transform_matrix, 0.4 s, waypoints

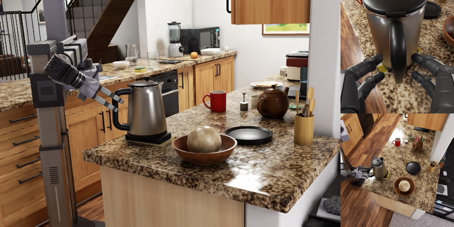R 216 -736 1083, 75 21 -62, 27 -96 0, 48, tips 18 -32 147, 18 32 146, -18 35 147, -18 -32 147. Camera 201 -2191 1405, 15 96 -25, 99 -16 -4
matrix: 0.601 0.266 0.754 0.216 0.166 -0.964 0.208 -0.736 0.782 0.000 -0.623 1.083; gripper: 0.048; thumb: 0.018 -0.032 0.147; index: 0.018 0.032 0.146; middle: -0.018 0.035 0.147; ring: -0.018 -0.032 0.147

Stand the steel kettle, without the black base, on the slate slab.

matrix: 0.602 0.266 0.753 0.163 0.166 -0.964 0.208 -0.753 0.781 0.000 -0.624 1.088; gripper: 0.075; thumb: 0.018 -0.046 0.147; index: 0.018 0.045 0.146; middle: -0.018 0.045 0.147; ring: -0.018 -0.045 0.147
